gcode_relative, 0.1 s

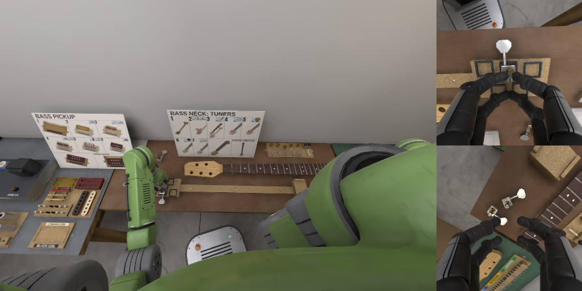R 160 -634 132, 1 0 -100, 94 33 1, 25, tips 18 -21 146, 18 21 147, -18 21 147, -18 -21 147. L 407 170 60, -2 1 -100, 35 93 0, 5, tips 18 11 145, 18 -9 145, -18 -5 146, -18 5 146. Base. Head -16 57. Camera 99 -21 781, 52 -15 -84, -28 -96 0

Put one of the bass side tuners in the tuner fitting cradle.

T1 G91 G1 X0.0 Y0.0 Z0.0 A0.0 B0.0 C0.0 S25.4
T2 G91 G1 X0.8 Y-0.1 Z0.1 A-0.2 B0.3 C0.0 S0.0
T2 M100 (thumb) 0.0 5.2 2.0
T2 M100 (index) 0.0 -8.0 3.0
T2 M100 (middle) 0.0 -9.1 3.0
T2 M100 (ring) 0.0 9.1 3.0
